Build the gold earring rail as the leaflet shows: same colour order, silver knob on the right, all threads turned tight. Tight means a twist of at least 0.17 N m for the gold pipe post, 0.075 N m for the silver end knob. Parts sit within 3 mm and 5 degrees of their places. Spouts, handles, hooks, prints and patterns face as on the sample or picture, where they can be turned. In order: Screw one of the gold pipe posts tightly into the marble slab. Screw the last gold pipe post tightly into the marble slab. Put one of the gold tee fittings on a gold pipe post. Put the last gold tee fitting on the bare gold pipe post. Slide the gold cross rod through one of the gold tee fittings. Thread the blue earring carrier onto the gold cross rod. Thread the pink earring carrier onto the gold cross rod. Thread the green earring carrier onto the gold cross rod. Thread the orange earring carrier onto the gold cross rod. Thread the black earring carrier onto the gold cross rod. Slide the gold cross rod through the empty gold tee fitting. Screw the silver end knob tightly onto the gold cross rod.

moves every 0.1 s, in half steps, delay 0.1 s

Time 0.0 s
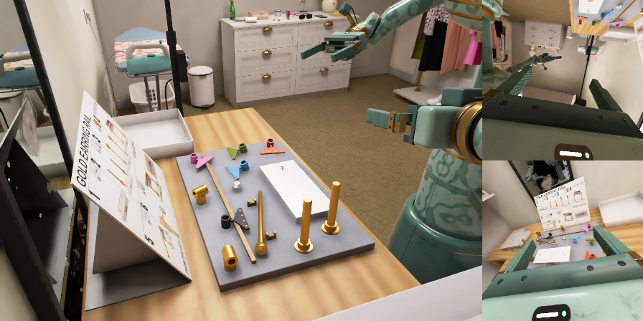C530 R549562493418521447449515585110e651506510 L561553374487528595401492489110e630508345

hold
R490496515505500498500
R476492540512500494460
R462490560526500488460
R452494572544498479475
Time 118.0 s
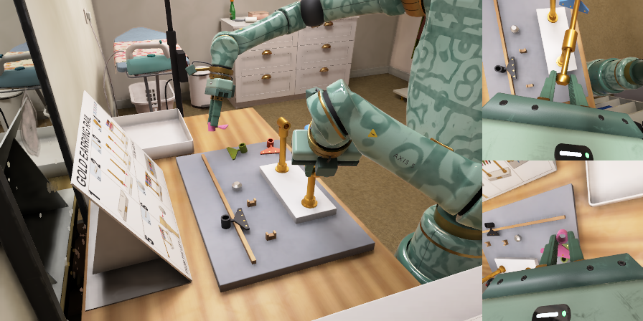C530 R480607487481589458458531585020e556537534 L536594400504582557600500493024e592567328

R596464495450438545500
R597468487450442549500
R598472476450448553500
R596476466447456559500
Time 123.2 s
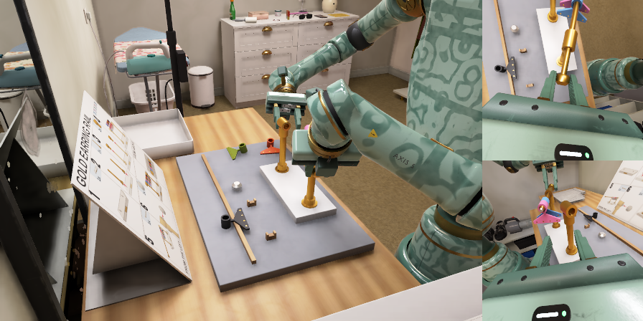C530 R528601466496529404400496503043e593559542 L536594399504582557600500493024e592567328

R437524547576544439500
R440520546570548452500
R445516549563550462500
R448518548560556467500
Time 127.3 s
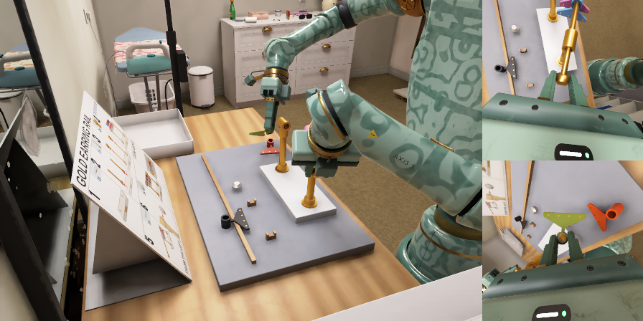C530 R519606473484579441538560571020e585544547 L536594399504582557600500493024e592567328

R566462465437560438500
R561462461438552435500
R559462455439544433500
R549468455453532446500
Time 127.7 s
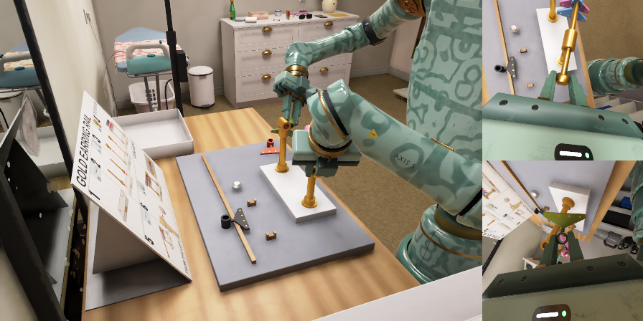C530 R532598466482555418584552517020e606557544 L536594399504582557600500493024e592567328

R533478454470518466500
R517488466485506484500
R505494485494502495500
hold
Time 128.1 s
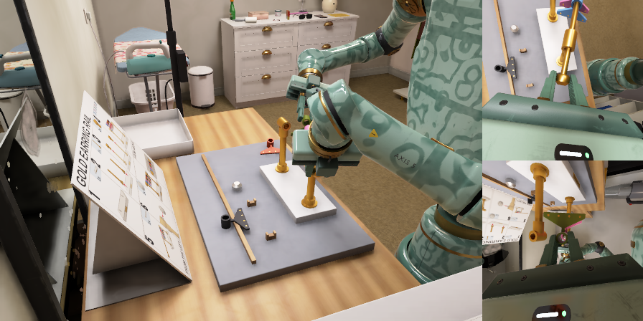C530 R540593458482539410596528493020e614563539 L536594399504582557600500493024e592567328

R502500501
hold
hold
hold
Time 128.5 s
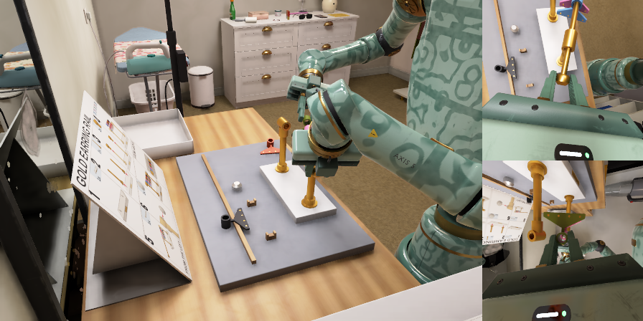C530 R540593457482538409596526492020e614563539 L536594399504582557600500493024e592567328

R500502500
hold
hold
R502498487499498502500
R501496476496498503500
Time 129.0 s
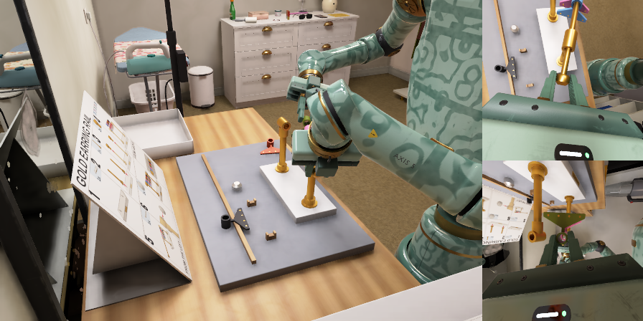C530 R540593457482538409596527492020e614563539 L536594399504582557600500493024e592567328

R500496467
R498498463
R498498463
R498498463
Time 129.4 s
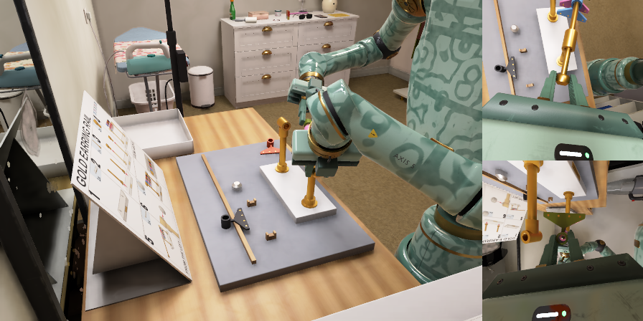C530 R540593451483536408596527493020e612565538 L536594399504582557600500493024e592567328

R499498466
R500500469
R498500481
R499500493
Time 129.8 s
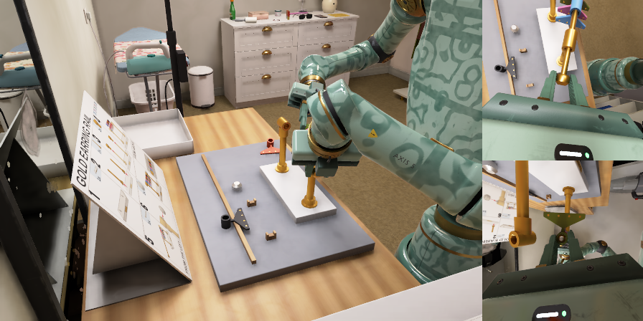C530 R539592443482536408596527492020e608568536 L536594399504582557600500493024e592567328

hold
hold
R502498501500500500511
hold
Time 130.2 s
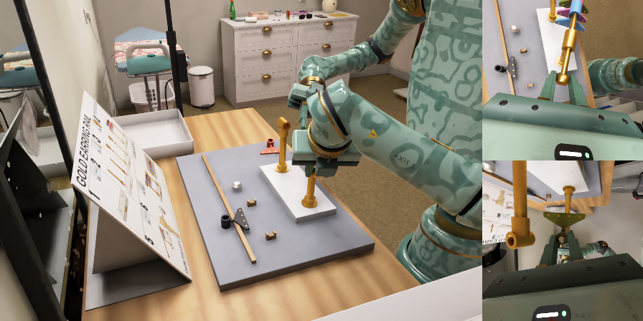C530 R539593443482536408596527493020e607568536 L536594399504582557600500493024e592567328

hold
hold
R501498503
R505490522
R510482545
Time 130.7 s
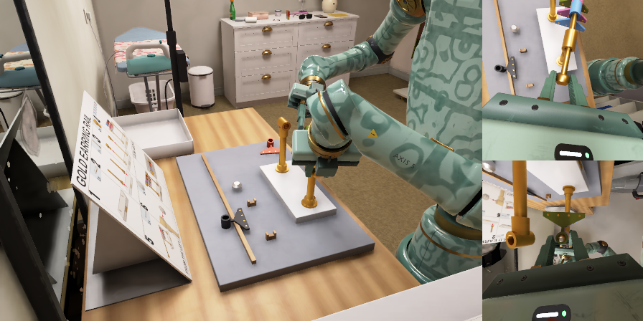C530 R539592443482536409596527492031e607568536 L536594399504582557600500493024e592567328

R512482559503500499500
R506488570508504497512
R487512591527514486500e517450530
R470538612547524476500e494434539
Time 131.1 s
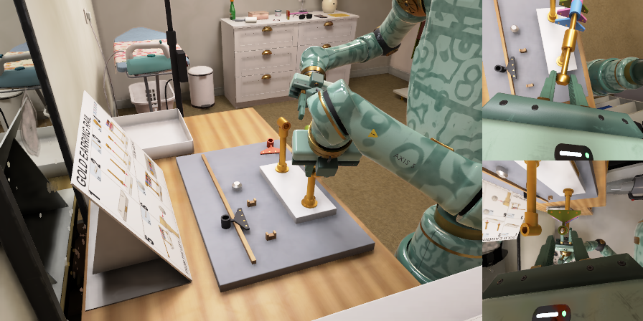C530 R540589452482538409596527492031e613562540 L536594399504582557600500493024e592567328

R458556624559534471500
R451566625563538471500e462448528
R449572620564542473500e454468518
R450572613561542479500
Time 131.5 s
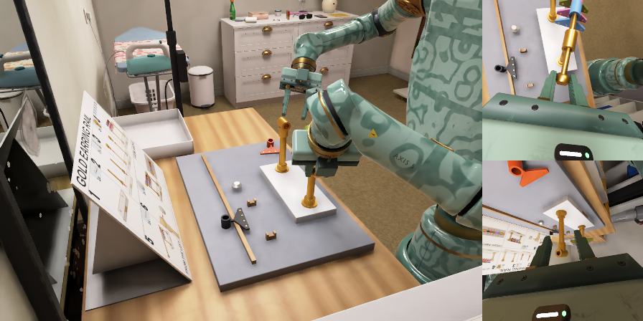C530 R533600479476573436597514479043e610549547 L536594399504582557600500493024e592567328

R459564580546532487500
R470554543528518493500
R484532519
hold
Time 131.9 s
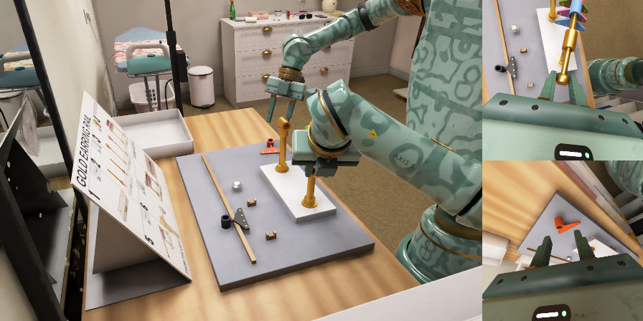C530 R524613495474591468592513462043e599545549 L536594399504582557600500493024e592567328

R502500501
hold
hold
R500500500
